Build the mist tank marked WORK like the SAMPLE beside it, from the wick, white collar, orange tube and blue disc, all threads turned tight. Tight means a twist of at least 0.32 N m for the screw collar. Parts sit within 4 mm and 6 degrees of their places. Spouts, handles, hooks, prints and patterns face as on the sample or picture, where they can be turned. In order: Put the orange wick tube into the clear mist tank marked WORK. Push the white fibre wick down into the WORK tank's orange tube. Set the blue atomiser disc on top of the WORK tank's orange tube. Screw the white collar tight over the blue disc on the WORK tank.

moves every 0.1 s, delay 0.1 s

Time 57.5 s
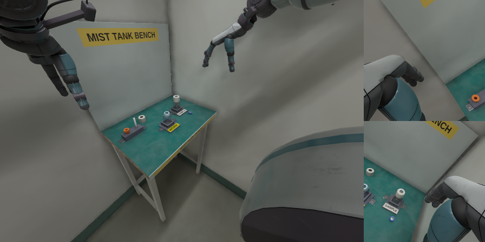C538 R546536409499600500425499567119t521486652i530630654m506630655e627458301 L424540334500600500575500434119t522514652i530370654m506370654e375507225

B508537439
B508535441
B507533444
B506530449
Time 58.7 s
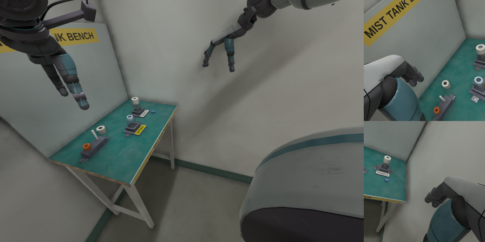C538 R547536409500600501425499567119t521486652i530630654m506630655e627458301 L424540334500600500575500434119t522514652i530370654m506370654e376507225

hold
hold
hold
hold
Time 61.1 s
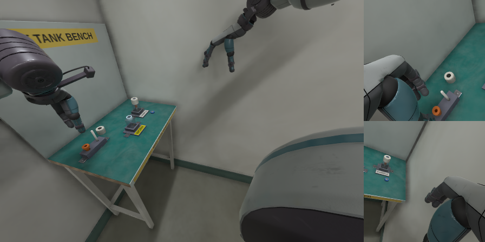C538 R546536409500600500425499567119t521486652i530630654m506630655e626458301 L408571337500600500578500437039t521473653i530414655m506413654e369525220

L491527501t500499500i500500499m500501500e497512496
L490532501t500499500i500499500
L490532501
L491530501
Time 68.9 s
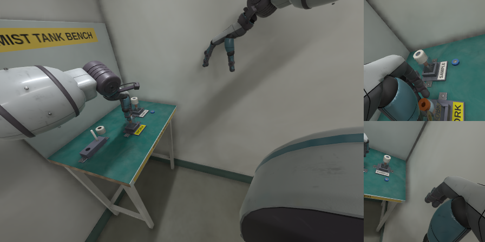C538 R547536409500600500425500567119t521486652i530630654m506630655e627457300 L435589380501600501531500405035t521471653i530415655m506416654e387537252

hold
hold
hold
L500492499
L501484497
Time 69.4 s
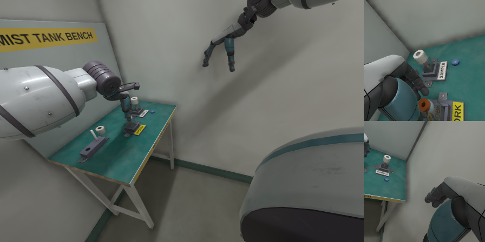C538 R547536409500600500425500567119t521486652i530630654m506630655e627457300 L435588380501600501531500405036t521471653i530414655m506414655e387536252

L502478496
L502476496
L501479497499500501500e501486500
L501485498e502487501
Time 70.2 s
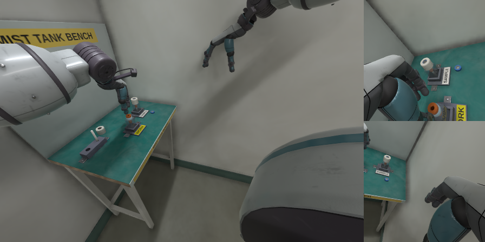C538 R546536409500600500425500567119t521486652i530630654m506630655e627457301 L435577378500600500531500405036t521471653i530414655m506414655e387530252

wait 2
Lt500501500i499498500m500501500
Lt500510502i498487502m501511493
Lt500525502i495472502m501526473
Lt500535500i493467499m502528454
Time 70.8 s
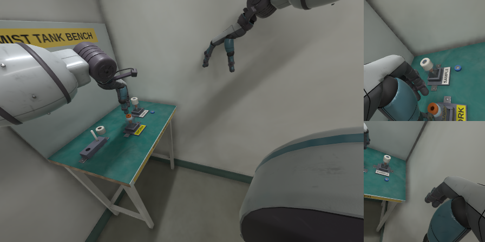C538 R546536409500600500425500567119t521486652i530630654m506630655e627457301 L436576378500600500531500405042t521476654i529406656m506421651e387530252

Lt501531498i494470496m503518453
Lt500521496m502505469
Lm500503487
Lt500504499m500501492
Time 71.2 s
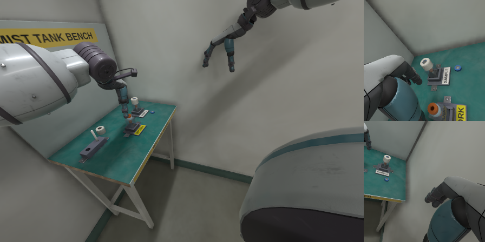C538 R546536409500600500425499567119t521486652i530630654m506630655e627457301 L436576378500600500531500405083t522511653i522372653m508444599e387530252

hold
hold
hold
hold
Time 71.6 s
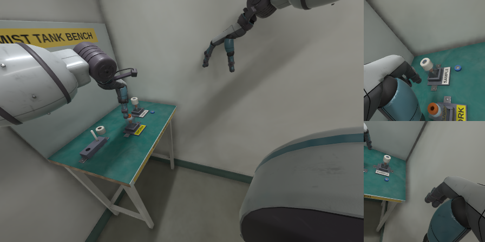C538 R546536409500600500425499567119t521486652i530630654m506630655e627457301 L436577378500600500531500405085t522514652i522371653m508445593e387530252

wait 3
L493497494501499500500t500495502i499507502
L486494487t500491502i499511502
L477492479501500500500t500489501i500513501
L470492473502500501500t500488500i500512500e479496468
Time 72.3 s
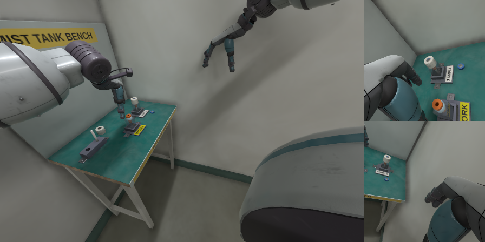C538 R546536409500600500425499567119t521486652i530630654m506630655e626458301 L430574373500600501532501405073t522507653i521382655m508445593e383530245

L465495468502499501500i500510500e476498461
L464499466502499500500i500510500e477503460
L464507467501499500500t500498498i500511494e478507458
L465512469502499501500t500495500i501511489e481508459
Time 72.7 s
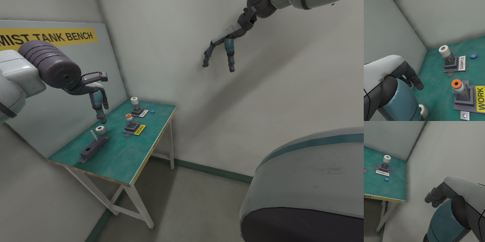C538 R547536409500600500425499567119t521486652i530630654m506630655e627458301 L416573361499600505533505406058t522497653i522393655m508445593e375530233

L470520473t499492500i502510484
L476523478501499500500t500491498i503509486
L485523486501499500500t500490492i502509491
L492518493t502489484i501510496
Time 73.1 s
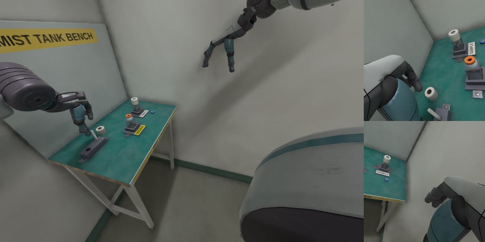C538 R546536409500600500425499567119t521486652i530630654m506630655e627458301 L404583350498600507534508406039t522487651i525409636m508445593e367537215

L498511498t502489482i501510499
Lt502490487i501505500
Lt501491494i501505500
Lt500491498
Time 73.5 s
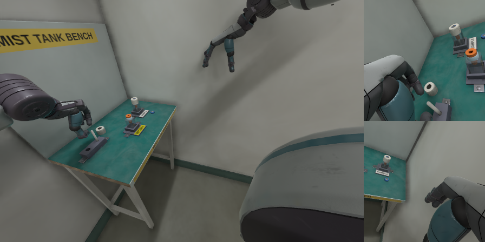C538 R546536409500600500425499567119t521486652i530630654m506630655e626458301 L403586349498600507534508406021t524473634i526418635m508445593e366539214

Lt500493499
Lt500497500
Lt500498500
Lt500497500
Lt500501500
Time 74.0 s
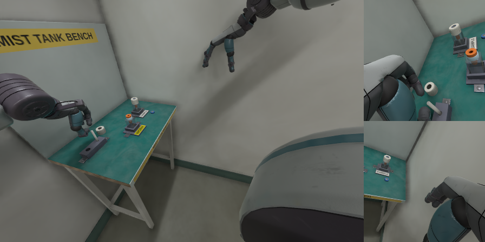C538 R546536409500600500425500567119t521486652i530630654m506630655e626458301 L403586349498600507534508406012t524465633i526420635m508445593e367539214

L499503503t500498499i500503499m500500499
L498510508t500498500i499500500m500501500
L497515508t500497499i500502499e502504507
L499515504t500500501i500498501m500500501
L500512501t500499501
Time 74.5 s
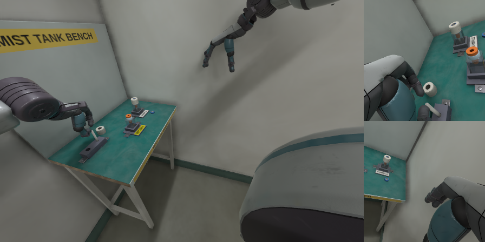C538 R547536409500600500425500567119t521486652i530630654m506630655e626457300 L402590352498600507534507406009t524464633i526422634m508446593e367540216

L500511500
L500509500t500499500
hold
hold
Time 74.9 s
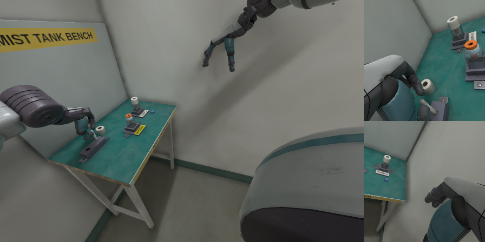C538 R547536409500600501425499567119t521486652i530630654m506630655e627457301 L402594352498600507534508406010t524463634i526420635m508446593e367543216

Lt500499500i500502500
Lt500496500i500505500
hold
Lt500496500i501505500
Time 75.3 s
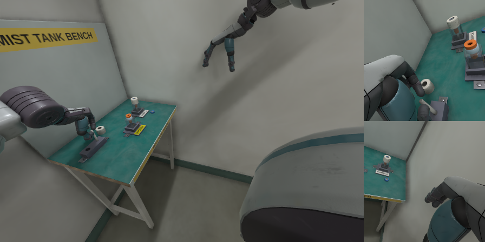C538 R547536409500600500425499567119t521486652i530630654m506630655e627457301 L402594352498600507534508406006t524461633i526423636m508446593e367543216

Li501505500
Lt500498500i501505500
Lt500497500i500505500
Lt500496500i500505500
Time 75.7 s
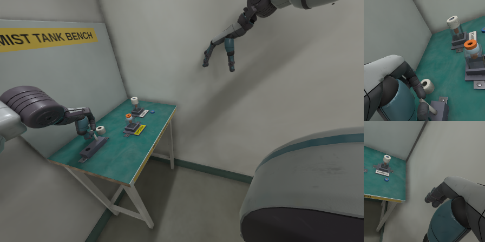C538 R547536409500600500425500567119t521486652i530630654m506630655e627457300 L402594352498600507534508406000t524458634i527430636m508446593e367543216

Lt500496500i500505500
Lt500499499i500502499
Lt501497497i501504497m500500497
Lt501493496i502507495m500501496
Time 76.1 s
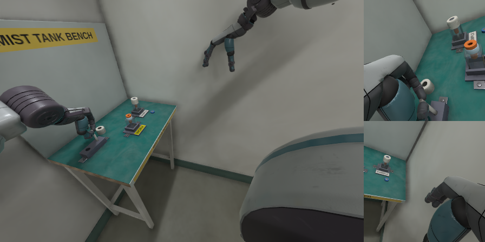C538 R547536409500600500425499567119t521486652i530630654m506630655e627457300 L402594352498600507534508406000t524457633i527432636m508446593e367543216

Lt501492496
Lt501492497i501507497m500500496
Lm500500496
Lm500500496
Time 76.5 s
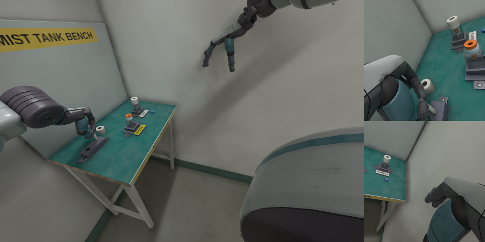C538 R547536409500600500425500567119t521486652i530630654m506630655e627457300 L402594352498600507534508406000t524456633i528432635m508446587e367543216

Li501507496m500500496
L500499500
L500493500m500500496
L500485500
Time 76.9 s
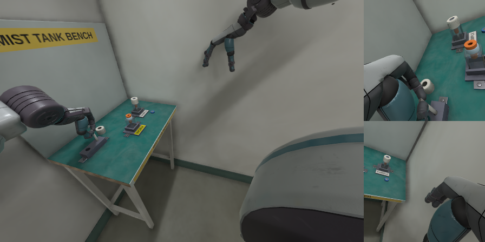C538 R547536409500600500425500567119t521486652i530630654m506630655e627457300 L402593352498600507534508406000t524456633i527432635m508446583e367542216

L500477500m500500497
L502471501m500499497e501482502
L510463509e505478513
L519459518500501500500e509475522
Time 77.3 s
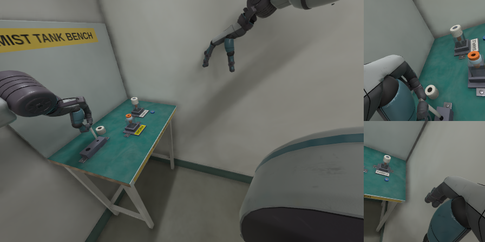C538 R546536409500600501425499567119t521486652i530630654m506630655e627457301 L404581354498600508534508406000t524456633i527432635m509445579e368536218

L527465526
L532470531500501501500
L536482534e521487541
L537491535500501500500e523489541
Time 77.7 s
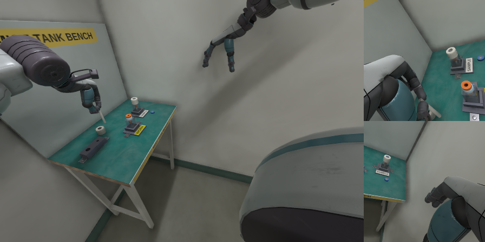C538 R546536409500600500425500567119t521486652i530630654m506630655e626457301 L417568366497600507533508406000t524456633i527432635m509445579e375528234

L536495534
L533496531
L525499523501501500500
L516502515
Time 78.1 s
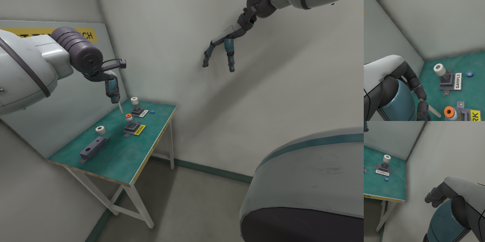C538 R546536409500600500425500567119t521486652i530630654m506630655e626457300 L431567379498600507532507405000t524456633i527432635m509445579e385526248

L506501507
hold
hold
hold
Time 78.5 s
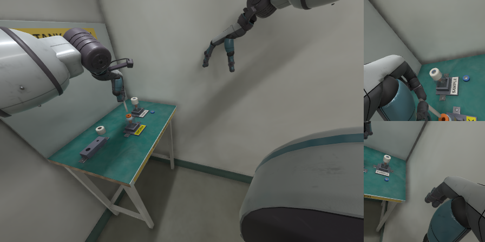C538 R546536409500600500425500567119t521486652i530630654m506630655e627457301 L433567381498600507531508405000t524456633i527432635m509445579e387527250

L500507499e499500499
L500513499
L499514500
L499511500
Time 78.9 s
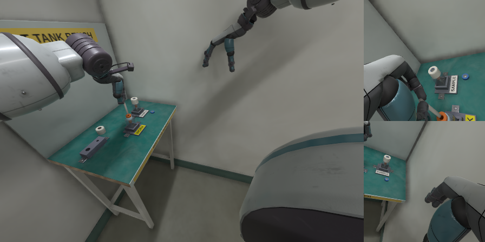C538 R547536409500600500425499567119t521486652i530630654m506630655e626457301 L433570380498600508531508405000t524456633i527432635m509445579e386527250

L500509500
L500510500
L500516500
L500522500
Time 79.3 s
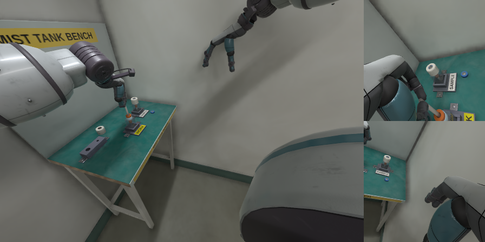C538 R546536409500600501425499567119t521486652i530630654m506630655e626457301 L433576381498600508531508405000t524456633i527432635m509445579e385531250

L500525500e499511500
L500526500e500510501
L501525500e499511499
L501521500t501494497i501505497m500499500
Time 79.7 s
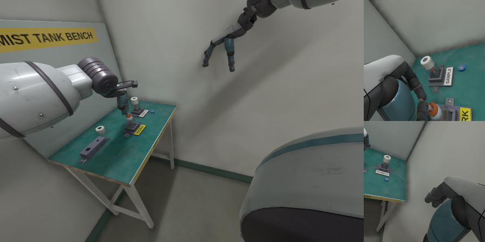C538 R546536409500600501425499567119t521486652i530630654m506630655e627457301 L433586380498600508531508405000t524456633i527432635m509445579e385536250

L500513500t500498499i500502499
Lt500501500i500499500m500501500
Lm500501500
Lt500501500i500499500
Lt500501500i500499500
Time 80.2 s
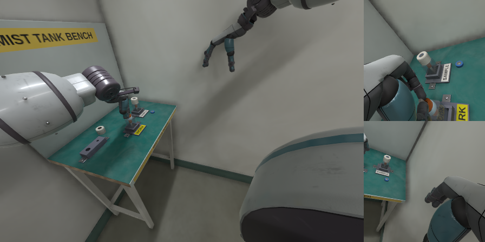C538 R547536409500600500425499567119t521486652i530630654m506630655e626457301 L433589380498600508531508405000t524457633i527431635m509445579e385538250

Lt500503500i499497500
Lt501506500i499492499m500500504
Lt500505500i499493500m500500507
Lt500502500m500502509
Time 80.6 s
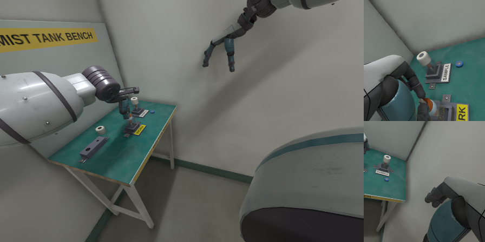C538 R547536409500600500425500567119t521486652i530630654m506630655e627457301 L433589380498600508531508405005t524461633i527426635m509446581e385538250

Lt500499500m500501509
Lt500498500m500500507
hold
hold
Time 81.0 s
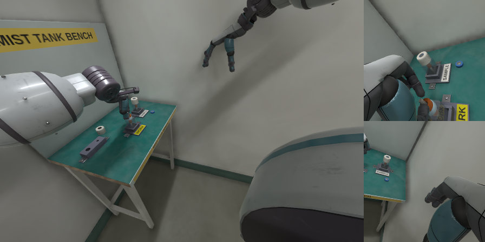C538 R547536409500600500425500567119t521486652i530630654m506630655e627457301 L433589380498600508531508405006t524461633i526423635m509446592e385538250

L500491499m500499501
L501482498t500499500i500502500
L501485498t500496500i501505500
hold
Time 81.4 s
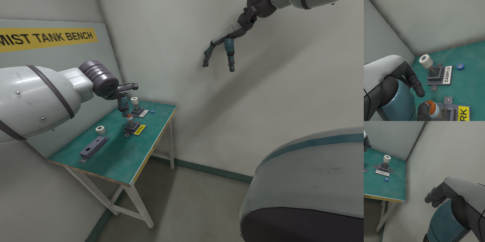C538 R547536409500600500425500567119t521486652i530630654m506630655e627457301 L434584380498600508531508405005t524460633i526424635m509446593e385536249

Lt500496500i501505500
Lt500497500i500505500
Lt500497500i500505500
Lt500497500i500505500
